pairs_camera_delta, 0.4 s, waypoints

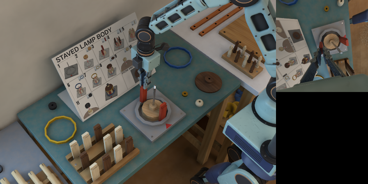R 26 -36 1390, -1 61 79, 67 59 -45, 9. Base. Camera 2028, 1 -62 -78

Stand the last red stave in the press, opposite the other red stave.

position x=+4 y=+10 z=+6 rotation rx=-0.5 ry=+0.9 rz=+1.2 grip=-9
